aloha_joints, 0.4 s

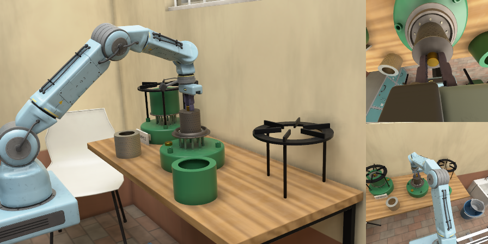R joints 7 45 24 68 -42 84 -7, 677 60 223, 0 0 -100, 0 -100 0, 21. Torso joints 471. Base. Camera -81 -1221 533, 48 84 -24, 86 -51 -7
[0.121, 0.778, 0.424, 1.189, -0.733, 1.467, -0.128, 0.29, 0.471, 0.000, 0.000, 0.000]

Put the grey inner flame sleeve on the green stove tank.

[0.122, 0.778, 0.424, 1.192, -0.733, 1.463, -0.126, 0.50, 0.471, 0.000, 0.000, 0.000]
